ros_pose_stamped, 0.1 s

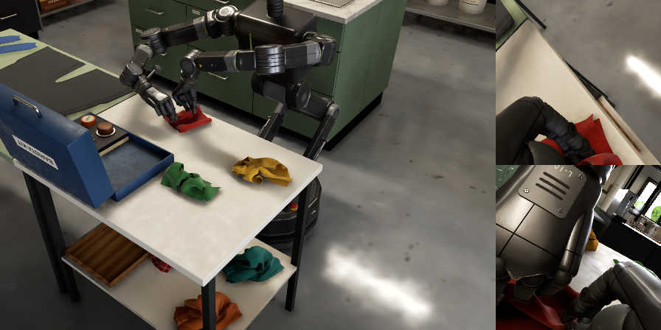R 511 -142 29, -10 43 -89, 15 90 42, 0, tips 16 41 125, 25 51 126, 6 49 124, -10 43 56, -22 42 51. L 417 -125 28, 3 34 -94, 10 94 34, 0, tips 14 -35 125, 24 -49 125, 7 -50 126, -10 -43 56, -22 -42 51. Base. Camera 1643 998 1044, -65 -45 -61, -59 81 3
right_pose: {position: {x: 0.5114, y: -0.1420, z: 0.0293}, orientation: {x: -0.064, y: -0.971, z: -0.219, w: 0.068}}
right_gripper: {position: 0.0000}
right_thumb: {thumb_x: 0.0156, thumb_y: 0.0414, thumb_z: 0.1252}
right_index: {index_x: 0.0252, index_y: 0.0514, index_z: 0.1260}
right_middle: {middle_x: 0.0059, middle_y: 0.0495, middle_z: 0.1240}
right_ring: {ring_x: -0.0103, ring_y: 0.0432, ring_z: 0.0560}
right_little: {little_x: -0.0219, little_y: 0.0416, little_z: 0.0506}
left_pose: {position: {x: 0.4172, y: -0.1253, z: 0.0281}, orientation: {x: 0.050, y: 0.984, z: 0.172, w: 0.007}}
left_gripper: {position: 0.0000}
left_thumb: {thumb_x: 0.0145, thumb_y: -0.0348, thumb_z: 0.1250}
left_index: {index_x: 0.0243, index_y: -0.0486, index_z: 0.1249}
left_middle: {middle_x: 0.0074, middle_y: -0.0502, middle_z: 0.1257}
left_ring: {ring_x: -0.0097, ring_y: -0.0429, ring_z: 0.0558}
left_little: {little_x: -0.0218, little_y: -0.0420, little_z: 0.0508}
base: {forward: 0.0000, left: 0.0000, turn_left: 0.000}

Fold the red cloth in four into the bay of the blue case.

right_pose: {position: {x: 0.5119, y: -0.1401, z: 0.0290}, orientation: {x: -0.064, y: -0.971, z: -0.219, w: 0.067}}
right_thumb: {thumb_x: 0.0172, thumb_y: 0.0664, thumb_z: 0.1146}
right_index: {index_x: 0.0205, index_y: 0.0393, index_z: 0.1207}
right_middle: {middle_x: 0.0055, middle_y: 0.0409, middle_z: 0.1200}
right_ring: {ring_x: -0.0106, ring_y: 0.0427, ring_z: 0.0557}
right_little: {little_x: -0.0215, little_y: 0.0416, little_z: 0.0505}
left_pose: {position: {x: 0.4170, y: -0.1252, z: 0.0282}, orientation: {x: 0.050, y: 0.984, z: 0.172, w: 0.007}}
left_thumb: {thumb_x: 0.0172, thumb_y: -0.0605, thumb_z: 0.1150}
left_index: {index_x: 0.0211, index_y: -0.0399, index_z: 0.1211}
left_middle: {middle_x: 0.0053, middle_y: -0.0383, middle_z: 0.1194}
left_ring: {ring_x: -0.0098, ring_y: -0.0431, ring_z: 0.0557}
left_little: {little_x: -0.0215, little_y: -0.0420, little_z: 0.0508}
base: {forward: 0.0001, left: 0.0000, turn_left: 0.000}
